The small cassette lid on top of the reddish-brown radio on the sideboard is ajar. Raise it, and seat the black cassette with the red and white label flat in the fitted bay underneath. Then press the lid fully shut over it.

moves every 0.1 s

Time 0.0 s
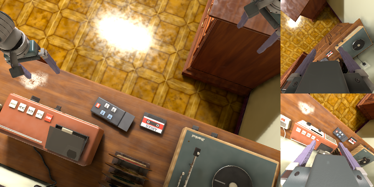C577 R424691311510598483599493514080e372617349 L576664327496599488548491413080e569607389

hold
R500501500 L500501500
R500505500e500505500 L500505500e500505500
R500510500e500511500 L500510500e500510500
R500515500e500516500 L500516500e500516500
R500520500e500520500 L500520500e500520500
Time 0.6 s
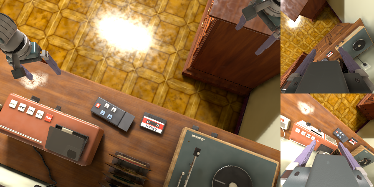C577 R424694311510598483599493514080e372621349 L576668327497599488548491413080e569610389

R500525500e501523500 L500525500e500524500
R500529500e502526501 L500528500e499525500
R500526500e501524501 L500526500e499524500
R500523500e500522500 L500523500e500522500
R500522500e500522499 L500522500e500522500
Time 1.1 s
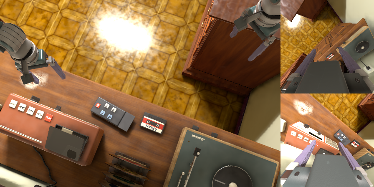C577 R424707311510598483599493514080e373633349 L575681327496599488548492413080e569622389

R500523500e500523500 L500522500e500522500
R500522500e500522500 L500522500e500522500
R500520500e500521500 L500520500e500521500
R500519500e499520500 L500520500e500521500
R500522500e500522500 L500522500e500522500
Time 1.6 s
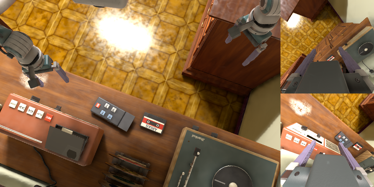C577 R424718311510598483599493514080e373643349 L576691327497599488548491413080e569633389

R500522500e500522500 L500522500e500522500
R500521500e500522500 L500521500e500522500
R500521500e500522500 L500521500e500522500
R500523500e500523500 L500523500e500522500
R500522500e500522499 L500522500e500522500
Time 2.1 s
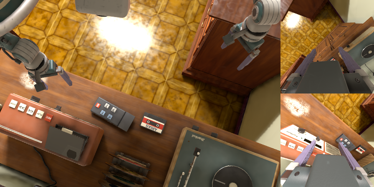C577 R424729311509598483599493514080e373654349 L575703327496599488548492413080e569644389

R500521500e500522499 L500521500e500522500
R500523500e500523500 L500523500e500523500
R500523500e500523500 L500523500e500523500
R500524500e500523500 L500523500e500523500
R500523500e500523500 L500523500e500523500
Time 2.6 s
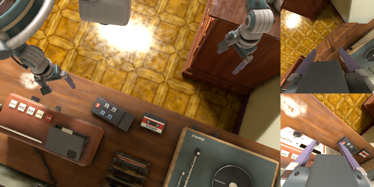C577 R424740311510598483599493514080e373666349 L575714327496599488548492413080e569655389

R500523500e500523500 L500523500e500523500
R500521500e500522500 L500522500e500522500
R500518500e499520499 L500518500e501520500
R500514500e498517499 L500514500e501518500
R500509500e499512499 L501509500e501512500
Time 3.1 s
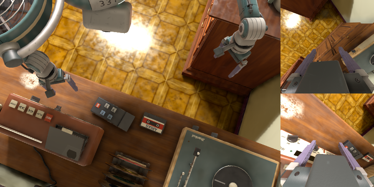C577 R424750311509598483599493514080e372676349 L575724327496599488548492413080e569665389

hold
L500501500
hold
hold
hold
R502497496499502499460
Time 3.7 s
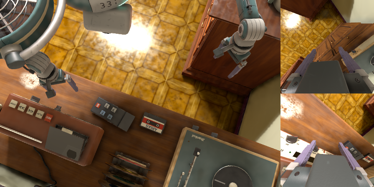C577 R424751311510598483599493514080e372677349 L576724327497599488548491413080e569667389

R505493492499506499460
R509488486497511498460
R512484481496515496500
R513482479495517495460
R512482479495519494460
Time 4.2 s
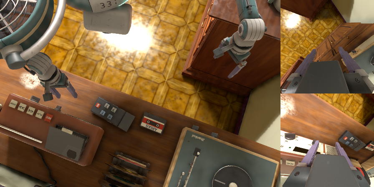C577 R428744303510597477599488496052e375681347 L575724327497599488548491413080e569667389

R512484481495519494460
R511484481495519494460
R511484481495519493466e515516500
R510484482495519493500e516516500
R510485482495518492500e516515499
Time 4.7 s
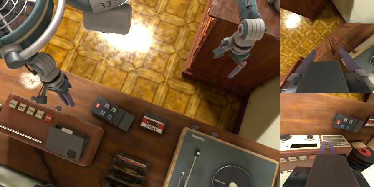C577 R433736294511593465591476465007e382689347 L576724327497599488548491413080e569666389

R511485481495518492500
R510485480495518491500
R510485479495518491500
R508487476496516491500
R506490475496515491500
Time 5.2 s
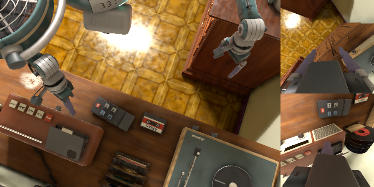C577 R438729284512588454572460443000e390695344 L576724327497599488548491413080e569667389

R501496475496513493500
R497502477497510494500
R495505479498506497500
R494503482
R495497485
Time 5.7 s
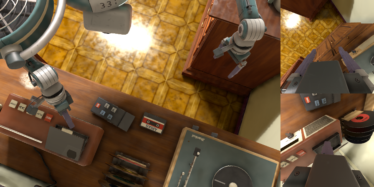C577 R437729273512585449559453435000e393696341 L576724327497599488548491413080e569667389

R495489487500500500500
R495480487501500500500e502495486
R494474485e504493480
R492473480502500500500
R491474477502500501500
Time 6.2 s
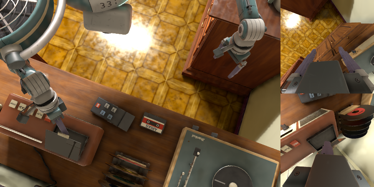C577 R434720265512586450559453434000e394693333 L576725327496599488548492413080e569667389

R490478474503500501500
R490483473
R490489474502500500500
R491493478
R493496483501500500500
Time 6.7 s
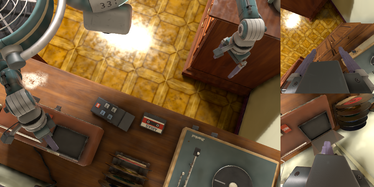C577 R429712253512588454560457432000e396686322 L575724327497599488548491413080e569667389

R495498487
R497500493
hold
hold
R500500500
hold
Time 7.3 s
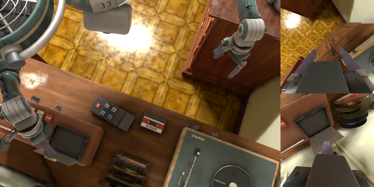C577 R428712250512588454560457432000e396685320 L576724327496599488548491413080e569667389

R502500503500500500540
R505501510500500500540
R511503519501501499540
R519506527502504496540
R528510531504508493540e513518512
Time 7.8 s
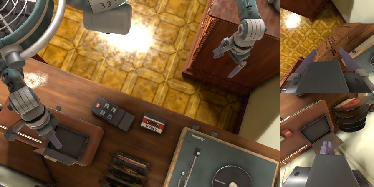C577 R433713258513588455556456430008e396687322 L575724327496599488548492413080e569667389

R536515531506510490540e520520512
R540518526507512488540e525520511
R541520521507513487540
R541521517508513487540
R540521513508513487540
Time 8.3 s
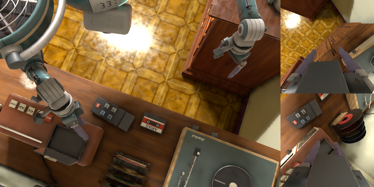C577 R453722269522590462530456415053e408696328 L575724327497599488548492413080e569667389

R539520511509514487500
R538520511509514488500
R538519511509514488500
R537519510509513488500
R537520510510513488500e528506512
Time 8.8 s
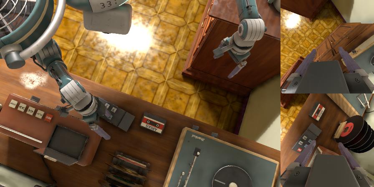C577 R472732274533589469500467406080e421701333 L575724327497599488548491413080e569667389

R537520511510513489500
R539520511510513489500
R540521511511513489500
R543524512511514490500
R544527512511513490500
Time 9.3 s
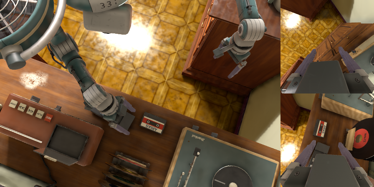C577 R492743279543587477474488404080e434702338 L575724327497599488548491413080e569667389

R541529512510511491500
R533530509508509493500
R524527507505506496500
R514522504
R505514501
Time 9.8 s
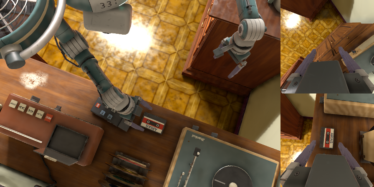C577 R505756283548586481463500407080e443700339 L576724327497599488548491413080e569667389

R501507500
hold
hold
hold
R501505499
R504511498500500499500
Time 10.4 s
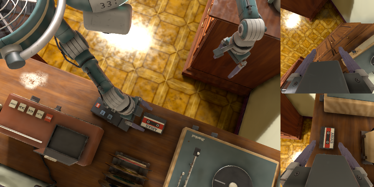C577 R506759283548586481463500407080e444700339 L575724327496599488548491413080e569667389

R505515498
R505515498
R505514498
R504513498
R503511499
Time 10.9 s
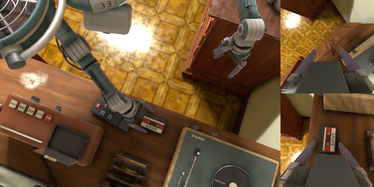C577 R508766282549585481463500407080e446697335 L576724327497599488548491413080e569667389

R502509499
R502505500
hold
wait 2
R500500500501500500460
R500500500501500500460
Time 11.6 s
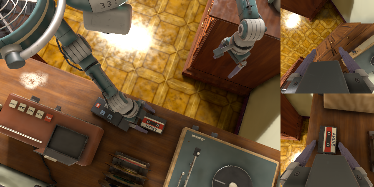C577 R509768282549585481463500407080e447696334 L576724327496599488548491413080e569667389

R500500499500500500460
hold
R500500500500500500460
R500500500500500500490
R500500500500500500490
R500500500500500500490
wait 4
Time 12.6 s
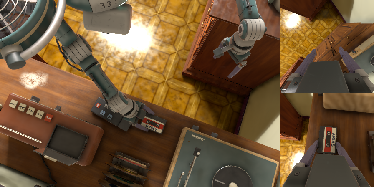C577 R509768282549585481463500407063e447696333 L575724327496599488548491413080e569667389

R499493500
R498484501
R496470502
R492460503
R485456505500500501500
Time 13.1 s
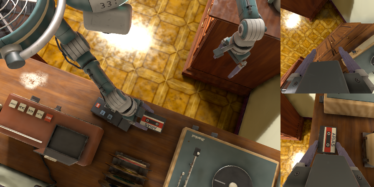C577 R507757282549585481463500407063e444699338 L576724327496599488548492413080e569667389

R479459508e490508514
R472464511501500501500e488508514
R465467513501500502500
R457471513
R452474513501499502500
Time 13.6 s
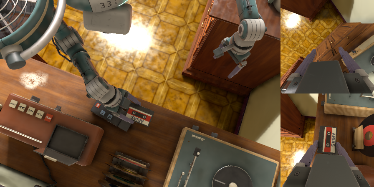C577 R492739288547586481462500407063e437703345 L575724327496599488548492413080e569667389

R448477509502499502500
R445479504502499503500
R444481497
R443484492501500503500e464498486
R443486487501500503500e453493480
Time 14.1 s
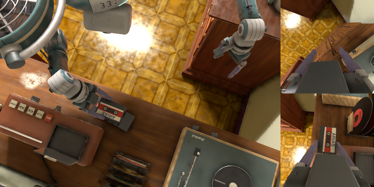C577 R466729289544588483463500407063e422705343 L576724327496599488548492413080e569667389

R443488482501500503500e446486478
R447490477501499502500e446480479
R450493473e449474480
R455496468500500501500e457472480
R461499466500501501500e472475481
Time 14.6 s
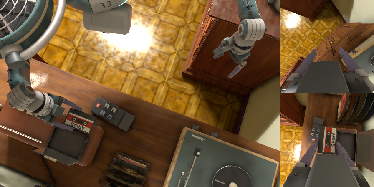C577 R440725278541590485464501407063e397695333 L575724327496599488548491413080e569666389

R471501467
R479503470
R486504476
R491503482
R496502490
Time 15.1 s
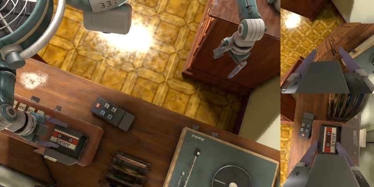C577 R429726264541590485463501407063e394688326 L575725327496599488548491413080e569666389

hold
hold
hold
R501504499500500501500
R502507498500499502500
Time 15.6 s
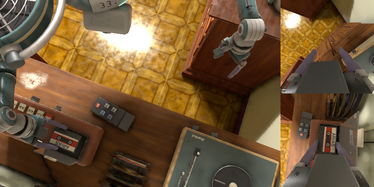C577 R429727263540591484463500407063e395688325 L575724327496599488548491413080e569666389

R502510497501499502500
R501510498501500502500
R501510499
R501509500
R500509499
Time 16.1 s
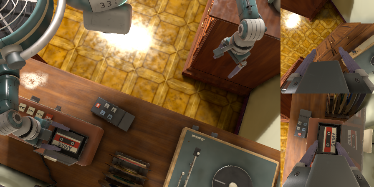C577 R430732262538591485464500407063e396688324 L576724327497599488548491413080e569666389

R500508500
hold
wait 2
R500502500500500501510
R500502500500500501505
hold
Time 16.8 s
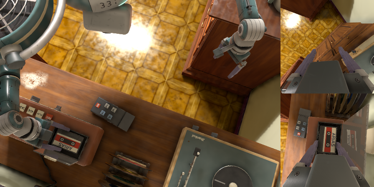C577 R430733262537592486464500407065e397689324 L575725327496599488548491413080e569666389

hold
hold
hold
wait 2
R501494501
R501485502
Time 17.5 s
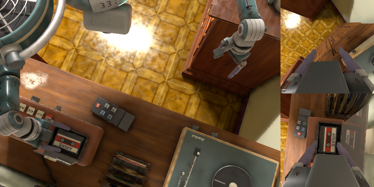C577 R430732262537592486464500407068e397689324 L576725327497599488548492413080e569666389

R502470501
R504458500
R506451499e493481485
R506451499e488474484
R505460498e488473485
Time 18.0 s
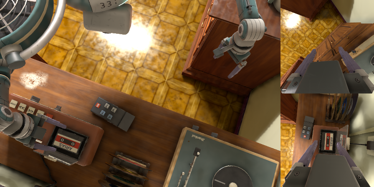C577 R432711262537592485464499407068e394681319 L575724327496599488548491413080e569667389

R503469496500499499500e492476487
R500479491e496480489
R497487486e499482489
R494494479e505486488
R492499475e510488487
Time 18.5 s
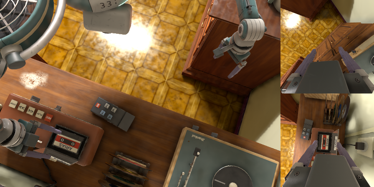C577 R431703256537592486464500407068e392671313 L575725327496599488548491413080e569667389

R492504478
R494509484
R497516492
R499520498
R501520503
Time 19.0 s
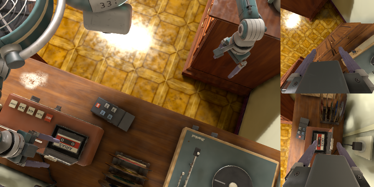C577 R429709250538592486465500406068e395670310 L576724327497599488548491413080e569666389

R503516507
R506509514
R508504522
R510502528
R511503531
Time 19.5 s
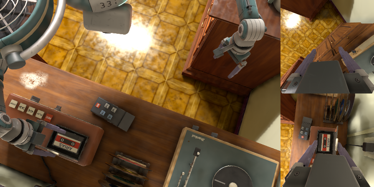C577 R432713260537592485464499407068e391675316 L575724327496599488548492413080e569666389

R512507531
R511511530
R510516527
R509520524
R508524521
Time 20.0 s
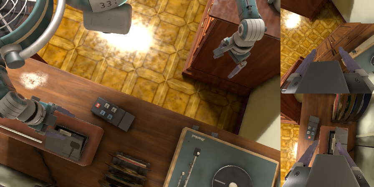C577 R438720273537592485464499407068e386680325 L575724327496599488548492413080e569666389

R506526517
R504524512
R503520507
R501515504
R500512502
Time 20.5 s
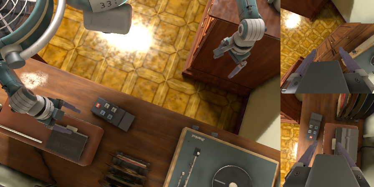C577 R439730278538592485464500407068e385684331 L576724327497599488548491413080e569666389

R500510502
R501509501
R501510502
R501511502
hold
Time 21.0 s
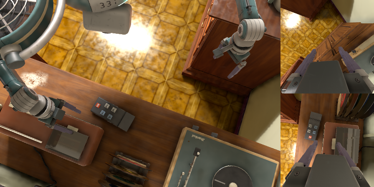C577 R439732278537591484464498407067e385685332 L575725327496599488548491413080e569666389

hold
R501504502503500500513
R501497504
R503483507
R504469510
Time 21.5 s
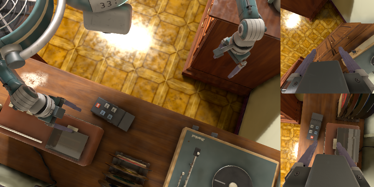C577 R440728279537592485464500407072e384684332 L576725327496599488548492413080e569667389

R505462512
R505464515
R505473513
R503483509e500498497
R502492504
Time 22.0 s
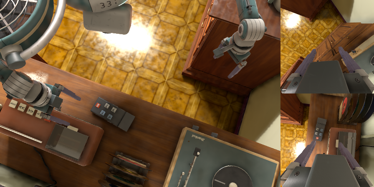C577 R442714285537592485464500407080e382680329 L575725327496599488548492413080e569666389

hold
hold
hold
hold
hold
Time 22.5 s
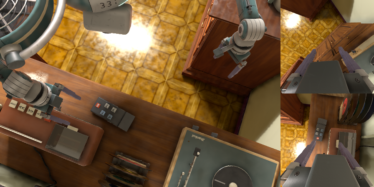C577 R442714285537592486464500407080e383681329 L576724327497599488548491413080e569667389

hold
hold
hold
hold
hold
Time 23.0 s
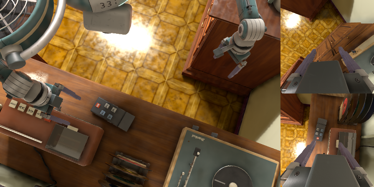C577 R442714285537592486464500407080e383681329 L576724327497599488548491413080e569667389

done
